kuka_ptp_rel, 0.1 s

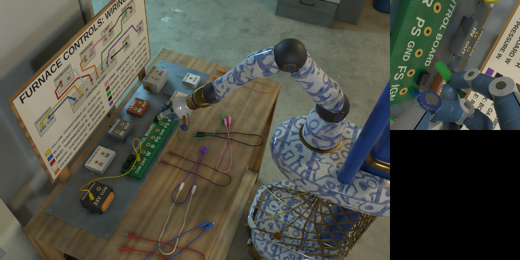R joints -41 34 -26 114 -24 -17 49, 643 191 964, 74 21 -64, 66 -6 75, 13, tips 0 28 103, 8 -1 142, -7 -3 141. Torso joints 538. Base. Camera 127 1029 2071, 26 -58 -77, -91 -41 1

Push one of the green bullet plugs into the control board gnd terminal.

PTP_REL {A1 -0.80, A2 1.89, A3 -1.05, A4 -0.91, A5 -0.32, A6 -0.40, A7 -2.12}
GRIP(13.2)
